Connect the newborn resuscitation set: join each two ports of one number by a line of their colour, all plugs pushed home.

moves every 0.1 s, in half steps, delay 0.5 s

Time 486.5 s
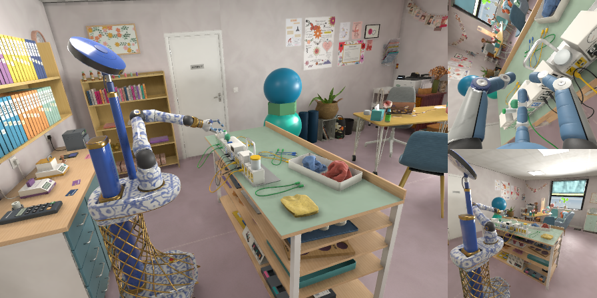C521 R484622668587540530462592487028t500478647i519511646m480511646e351577631

R585516411501520508500
R585516413501520508500e587484490
R585516413499520508500e594480478
R585514411499520508500e594482470
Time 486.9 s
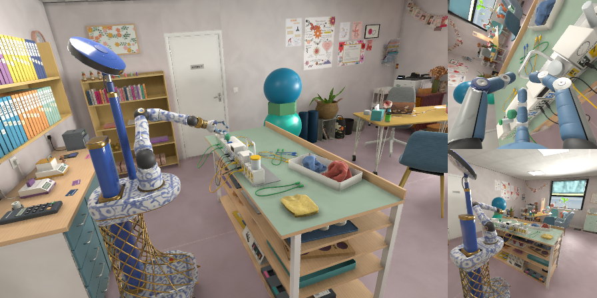C521 R492623660587542525459591489028t500478647i519511646m480511646e359576631

R585514413499520506500e590498481
R585514415499518506500e584528502
R585516415501520506500
R585518413501520506500
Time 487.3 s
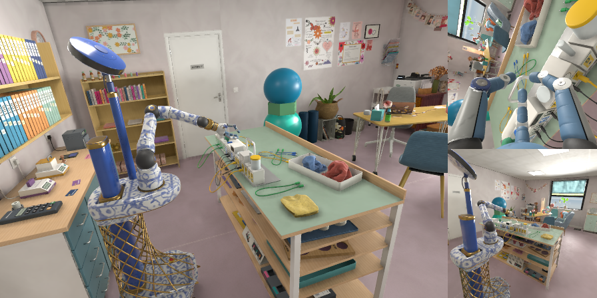C521 R510627641587548512452588496028t500478647i519511646m480511646e377572630

R585516413499520506500
R585516413499520504500
R585516415499520504500
R584516417499520504500
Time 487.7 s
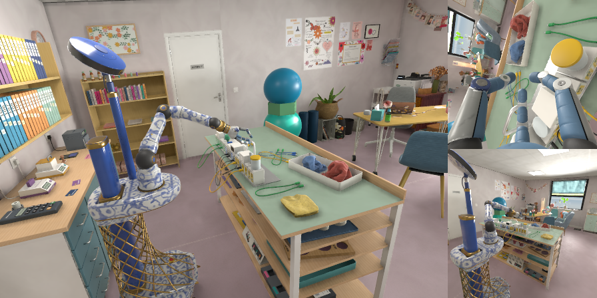C521 R531631619585553498447585505028t500478647i519511646m480511646e397572627

R580514422498518502500
R563512439500514502500
R542508461500510500500
R521502482
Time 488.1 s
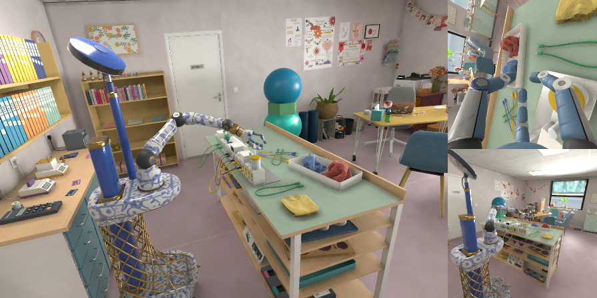C521 R547635601581557486445582512028t500478647i519511646m480511646e417586628

hold
hold
hold
hold
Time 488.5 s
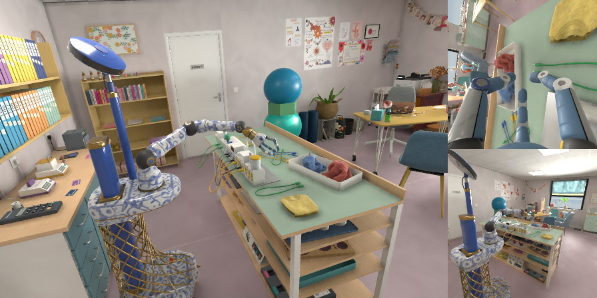C521 R565638582576559474444580521028t500478647i519511646m480511646e436600619

hold
B501502500
B505506500
R500500500 B510513500
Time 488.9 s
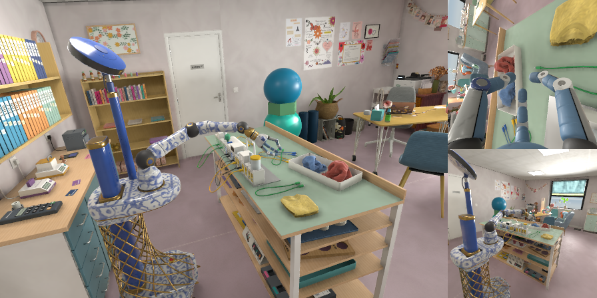C521 R567638581576559473445581521028t500478647i519511646m480511646e439603617

B515520500
B519526500
B523532500
B528537500
B532542500
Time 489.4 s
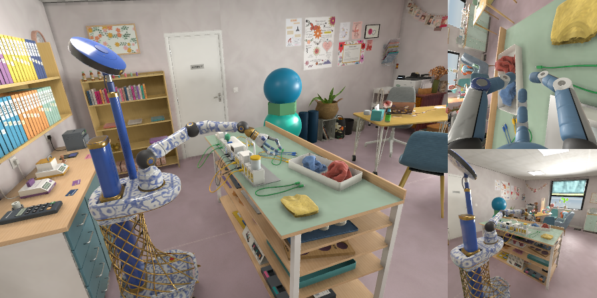C521 R567638583576559473445581521028t500478647i519511646m480511646e439603618

B535546500
B537550500
B539553500
B540555500
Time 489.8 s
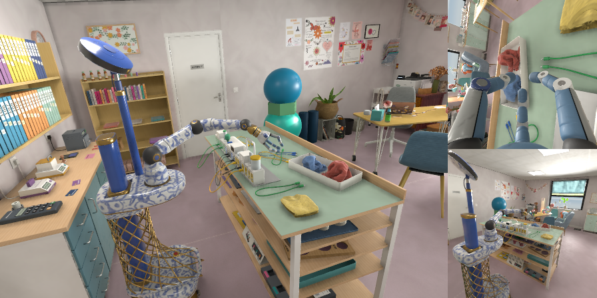C521 R573638597576559473445581521028t500478647i519511646m480511646e444602631

B541555500
B542555500
B542555500
B540554500
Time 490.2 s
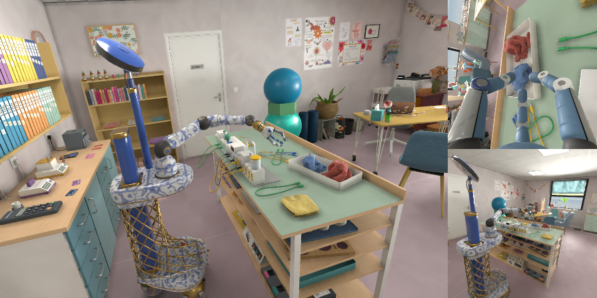C521 R583638621576559473445581521028t500478647i519511646m480511646e454602654

B538552500
B536549500
B533544500
B530540500
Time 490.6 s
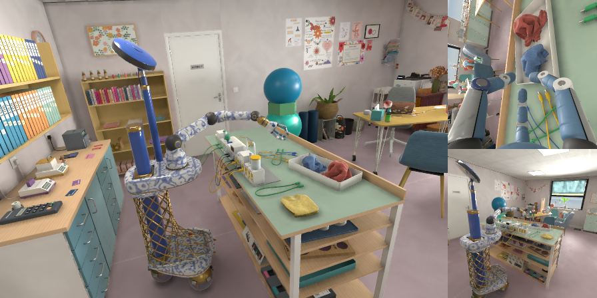C521 R595638649576559473445581521028t500478647i519511646m480511646e465602682

B526535500
B522529500
B518523500
B513517500
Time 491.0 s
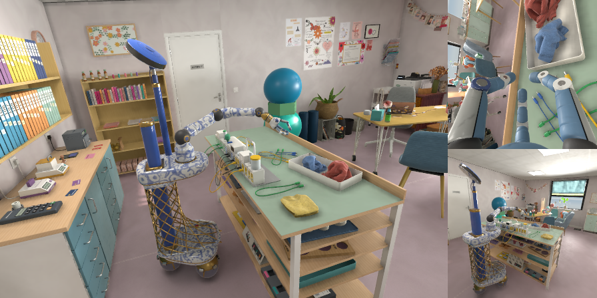C521 R605638675576559473445581521028t500478647i519511646m480511646e476603709

B507511500
hold
hold
hold
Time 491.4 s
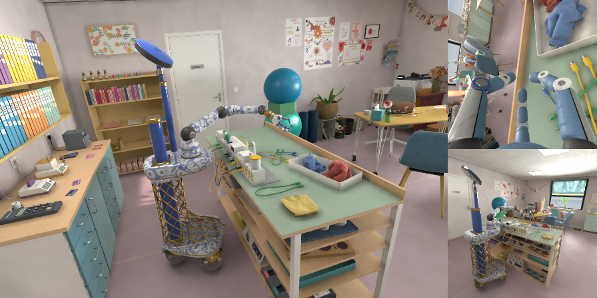C521 R612638692576559473445581521028t500478647i519511646m480511646e484603727

hold
hold
hold
R500504500
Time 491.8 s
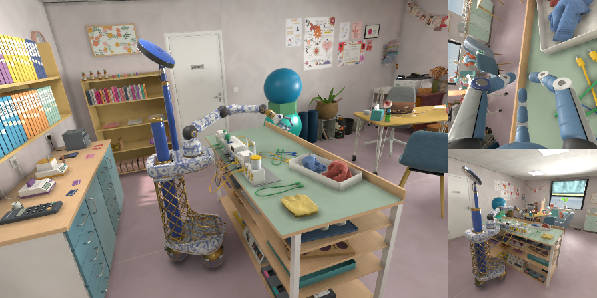C521 R614638697576559473445581521028t500478647i519511646m480511646e486603733

R497524505
R491550510
R486580514500498500500
R485600517
R485610517
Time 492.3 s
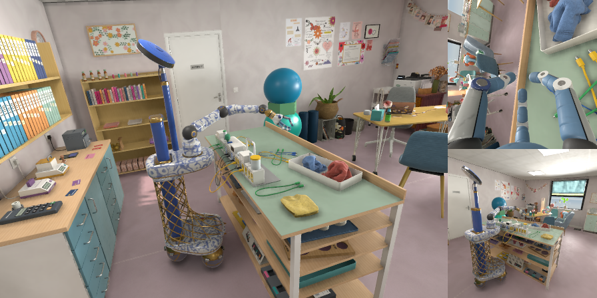C521 R614638696576559473445581521028t500478647i519511646m480511646e486603733

R488616516500498502500
R494614513
R499606508500498500500
R507580505
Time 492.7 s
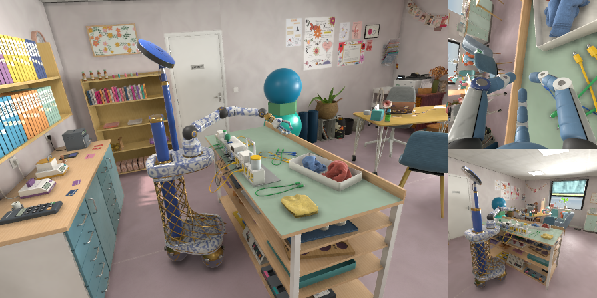C521 R612649698577559473445581521028t500478647i519511646m480511646e484606736

R511552502
R508526499
hold
hold
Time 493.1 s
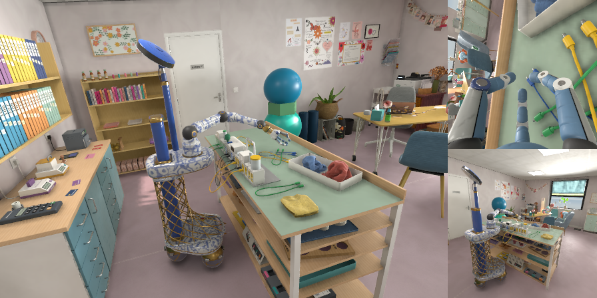C521 R609674702576559474444581520028t500478647i519511646m480511646e485616738

hold
R517508495
R533518489
R538524488
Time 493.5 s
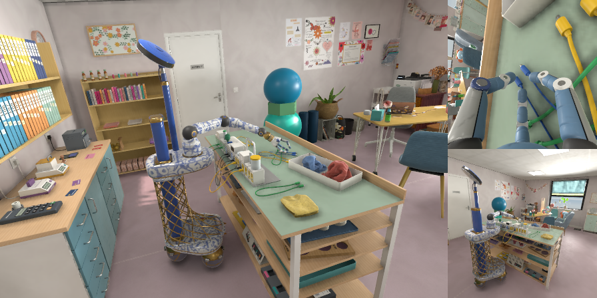C521 R611687702577559474445581520028t500478647i519511646m480511646e487624737

R533522491
R521518494
R513516496
R510514496
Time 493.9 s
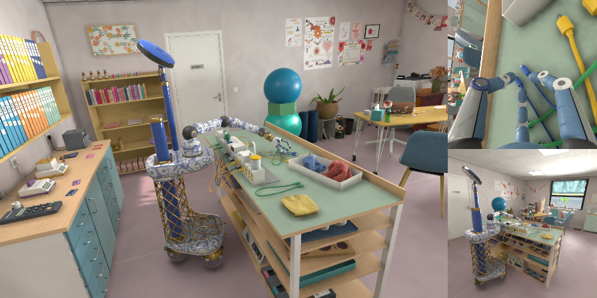C521 R612687702577559474445581520028t500478647i519511646m480511646e488626736

R508514499t500504499i498499500m501499500
R506512499t500509499i493496500m506496500
R502506500t500508500i491495500m509495501
R500506500t500504500i496498500m509496500
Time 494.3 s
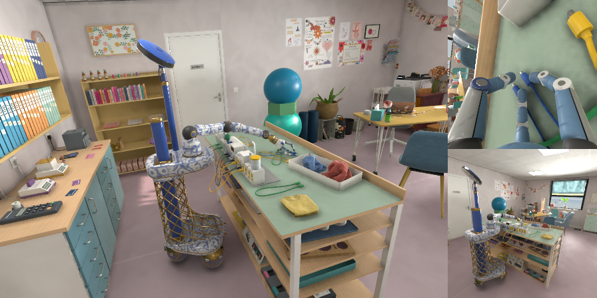C521 R619692699577559474445581520028t500478647i519511646m480511646e493634728

R500504500t500504500i498500500m502500500
R500504500t500502499i495499498m504500498
R500504498t500505497i491497495m507498495
R500504500m508498496
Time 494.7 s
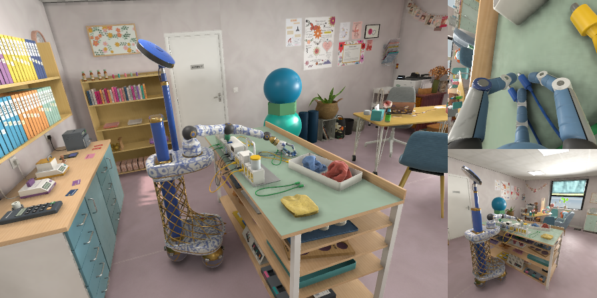C521 R621695698577559474445581520022t500482646i517509646m482509646e494637726

R500504500
Ri492499497
Rm508500497
hold
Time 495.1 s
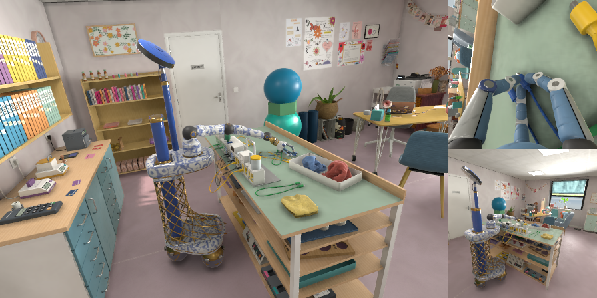C521 R621695698577558474445581520011t500488646i514505647m486505647e494638726

hold
R502500500
R502494500
R500478500t500502499
R498456500
R494424501500498498500
R488398502
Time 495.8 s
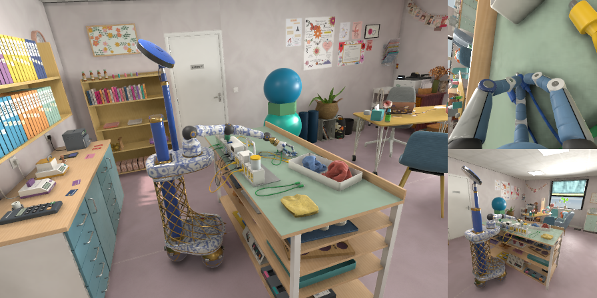C521 R621696698577558474445581520009t500489645i512504645m487504645e494638726

R483382507497494492500
R479378508496490487500t500501500
R475378508495488485500i491498496
R473378507493488485500e463378498
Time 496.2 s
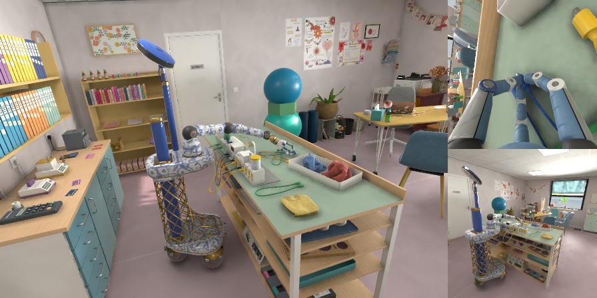C521 R621691698577558474445581520009t500490644i513505646m487505646e494635727

R471380507493488485500e456406505
R471380507493488485500e452450526
R473378509493488483500m508498496
R473378510493488481500
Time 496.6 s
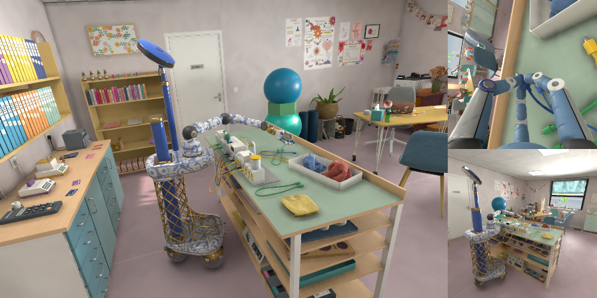C521 R618667701582553478449584516009t500490644i513505646m487505646e489614733

R473378509495490481500
R473378509495490483500
R473378509493490483500i491498496
R475378508493490481500
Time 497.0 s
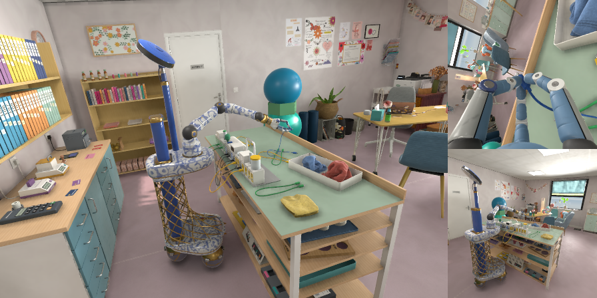C521 R613644703588544483457590509009t500490645i513505646m487505646e479594735

R477378510495488481500e474478504
R477378508495490481500
R479378508493490481500
R483378505493490481500
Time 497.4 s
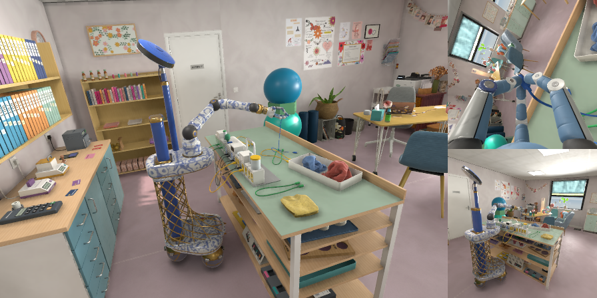C521 R607613705595529490470596500009t500490645i512505646m487505646e470588740

R488388504495490483500
R490402504495492483500
R492418501495492485500
R494432503495494485500
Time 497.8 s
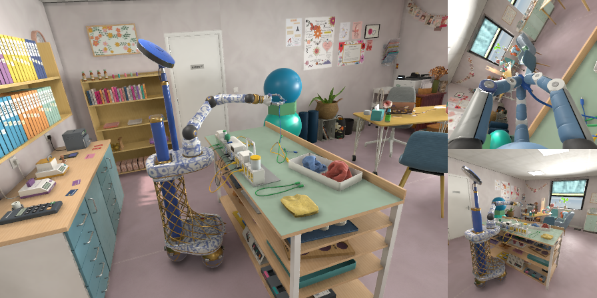C521 R602586707599516497484599494009t500491645i512505646m487505646e463581740

R496438501495494485500
R494438503495494485500
R490436500496494487500
R488432500496494487500e506496489
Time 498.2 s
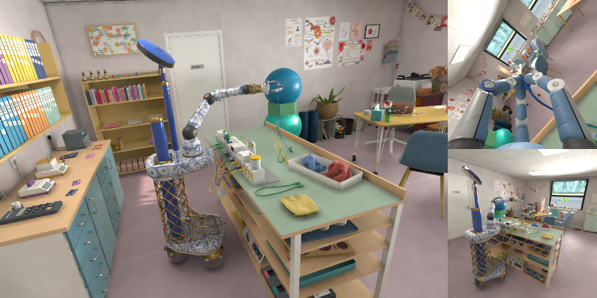C521 R599561709600503504498599489009t500491645i512505646m487505646e461575737

R482420499495494485500t500499500
R478406500495494485500
R473398498495494485500
R471396499497494484500t500501500i491498496m509499497
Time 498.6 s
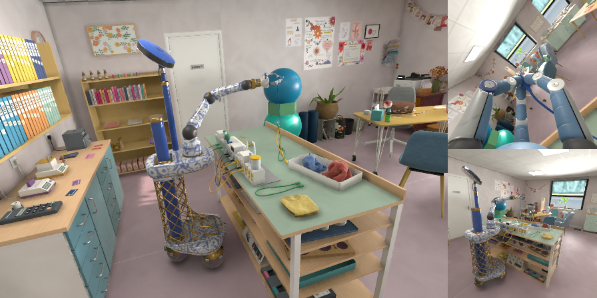C521 R598548709599493508508599485009t500491645i512505646m486505646e462573734

R471396499497494484500
R471396497495494485500
R471398495495494485500
R473402498495494485500
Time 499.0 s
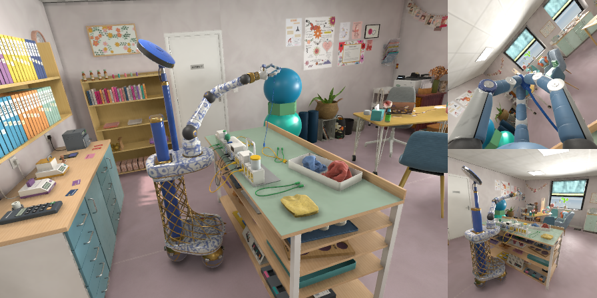C521 R594528709597482513520596482009t500490645i512505646m486505645e463570730

R478418500496496488500m509498496
R484442499498496490500
R492470499
R498490500
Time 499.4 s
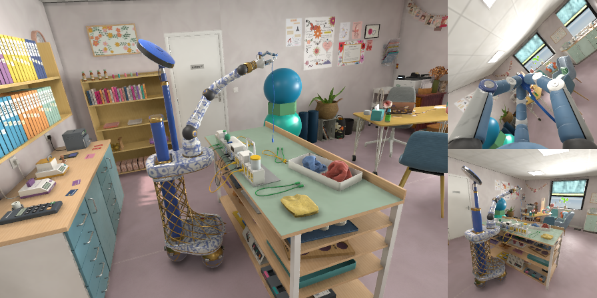C521 R588505709594472518532593481009t500490645i512505646m487505646e463564722

hold
hold
hold
hold
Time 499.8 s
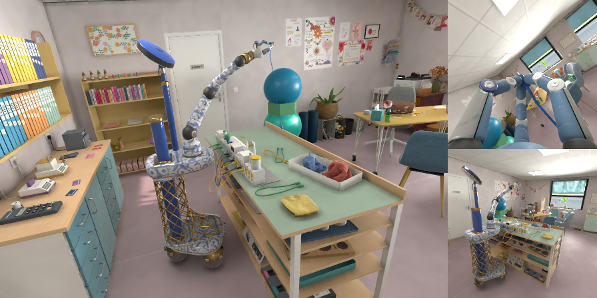C521 R583487709591464522540589479009t500490645i512505646m487505646e465561713

hold
hold
hold
hold
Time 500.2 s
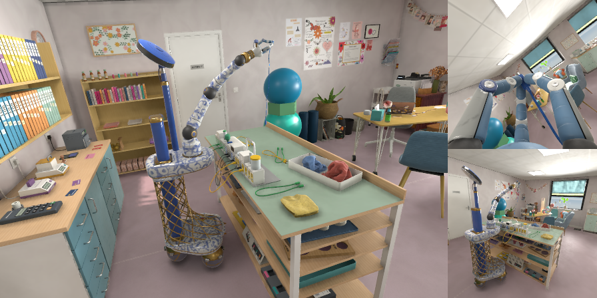C521 R583485709590463522541589480009t500490645i512505646m487505646e466561713

hold
hold
hold
hold
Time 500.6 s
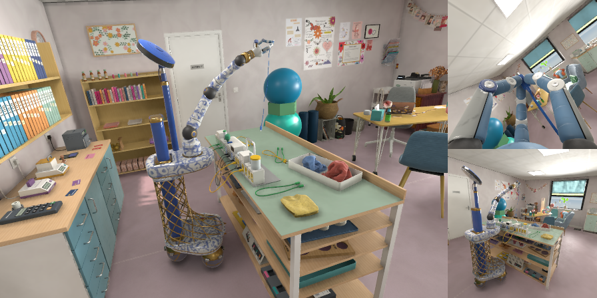C521 R583485709590463522541589480009t500490645i512505646m487505646e466561713

hold
Rt499500500
hold
hold
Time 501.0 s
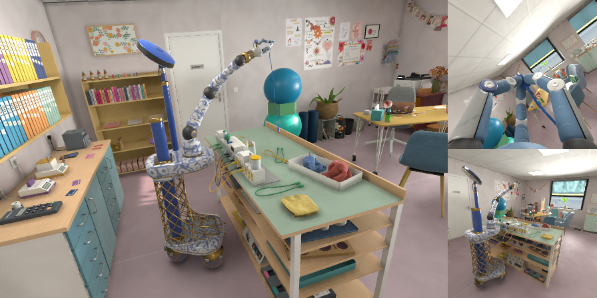C521 R583485709590463522541589480009t500490645i512505646m487505646e466561713

hold
hold
hold
hold
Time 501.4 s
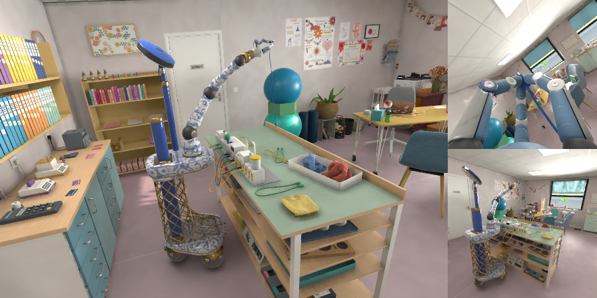C521 R583485709590463522541589480009t500490645i512505646m487505646e466561713

hold
hold
hold
hold
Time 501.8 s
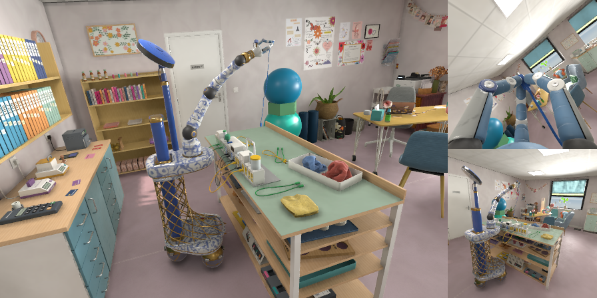C521 R583485709590463522541589480009t500490645i512505646m487505646e466561713

hold
hold
hold
hold
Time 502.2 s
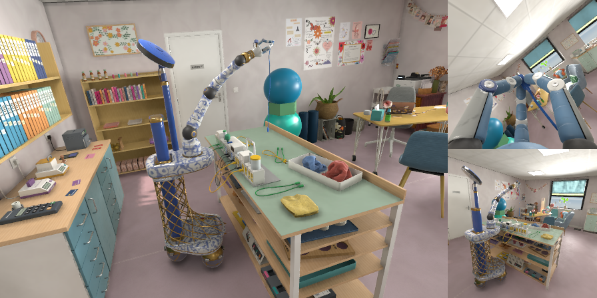C521 R583485709590463522541589480009t500490645i512505646m487505646e466561713

hold
hold
hold
hold
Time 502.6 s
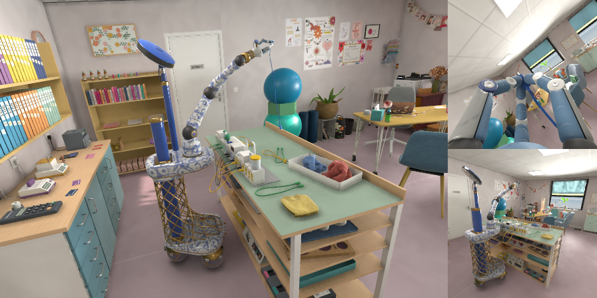C521 R583485709590463522541589480009t500490645i512505646m487505646e466561713

Rm510498495
Ri490498495
hold
Rm509499496
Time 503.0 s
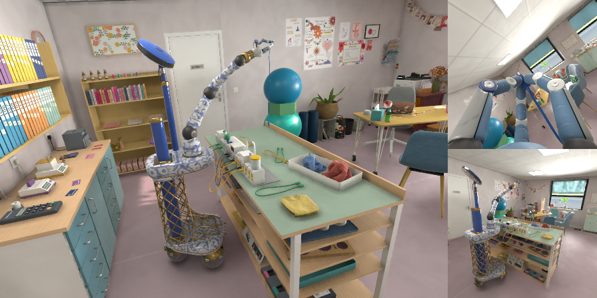C521 R583485709590463522541589480009t500490645i512505646m487505646e466561713

hold
hold
hold
hold
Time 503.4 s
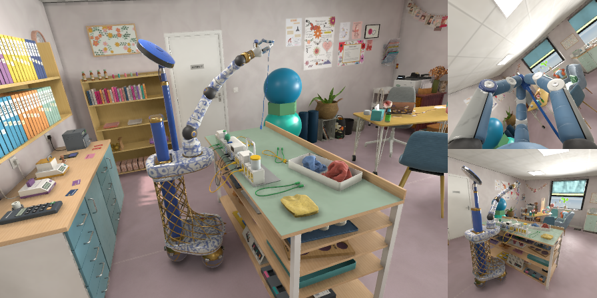C521 R583485709590463522541589480009t500490645i512505646m487505646e466561713

hold
hold
hold
hold
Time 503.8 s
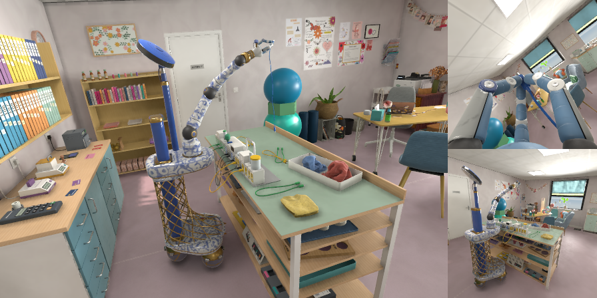C521 R583485709590463522541589480009t500490645i512505646m487505646e466561713

hold
hold
hold
hold
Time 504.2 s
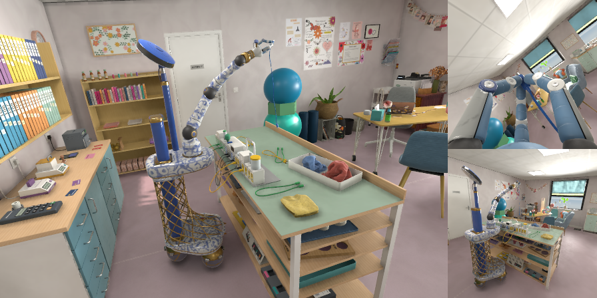C521 R583485709590463522541589480009t500490645i512505646m487505646e466561713

B498500500
B492500500
B482499500
B471499500
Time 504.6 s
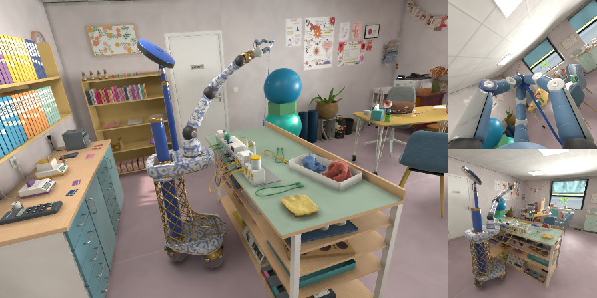C521 R583485709590463522541589480009t500490645i512505646m487505646e466561713

B461498500
B453498500
Ri491499496 B446498500
B440498500
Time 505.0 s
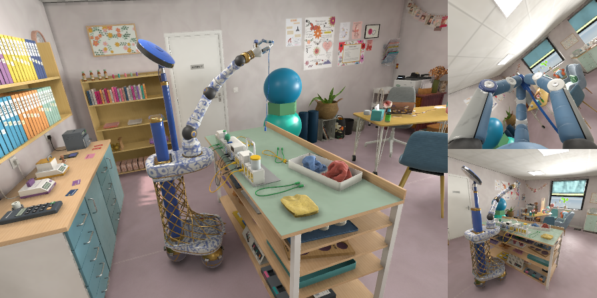C521 R582486709590463522541589480009t500490645i512505646m487505646e464561712

B436498500
R498498498i491498496 B434497500
B434497500
B435497500
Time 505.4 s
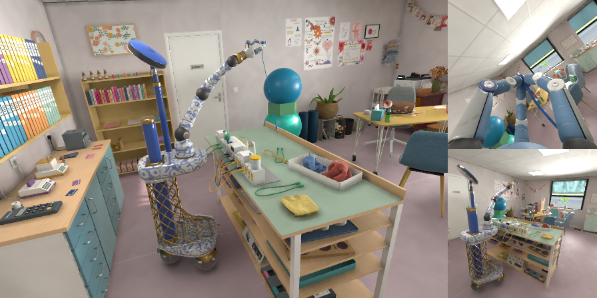C521 R569485705590463522541589480009t500490645i512505646m487505646e449561707

B439498500
B444498500
Rt499500500 B450498500
Rt499500500 B458498500
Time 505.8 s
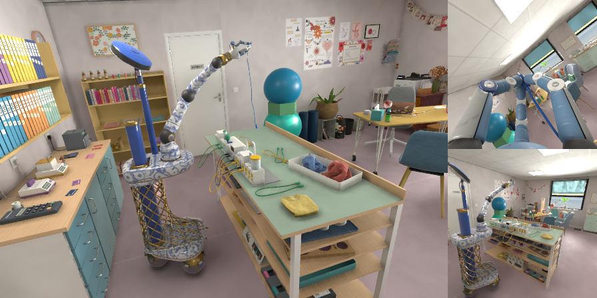C521 R543485697590463522541589480009t500490645i512505646m487505646e422561700

Rt499500500 B467499500
Rt499500500 B477500500
Rt499500500 B488500500
Rt499500500
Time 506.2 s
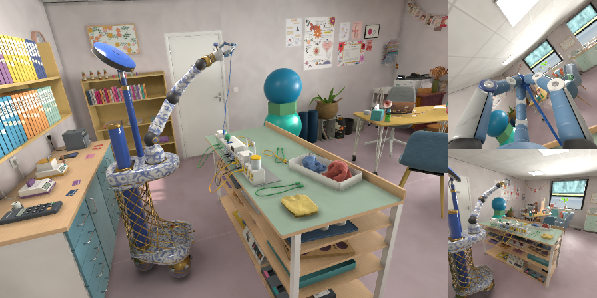C521 R513485688590463522541589480009t500490645i512505646m487505646e396561692

Rt499500500
Rt499500500
Rt499500500
Rt499500500
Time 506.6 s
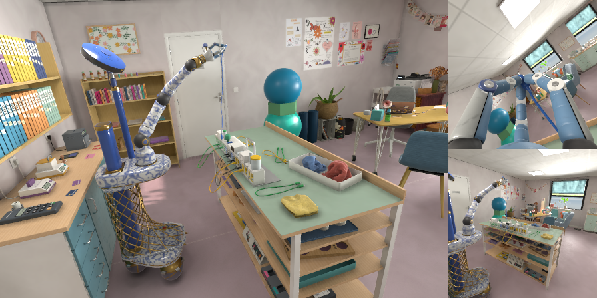C521 R499485684590463522541589480009t500490645i512505646m487505646e382561687

Rt499500500
Rt499500500
Rt499500500
Rt499500500
